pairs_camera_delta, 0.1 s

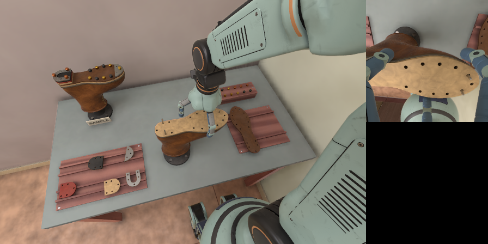R 61 -18 596, -2 51 86, 98 16 -7, 118, tips 0 -67 147, 58 33 147, -58 33 146. Base. Head -14 60. Camera 747, 0 -50 -86

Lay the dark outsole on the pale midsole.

position x=+0 y=-2 z=-3 grip=+1 thumb thumb_x=+0 thumb_y=+0 thumb_z=+0 index index_x=+0 index_y=+0 index_z=+0 middle middle_x=+1 middle_y=+0 middle_z=+0 | base forward=+0 left=+0 turn_left=+0.0
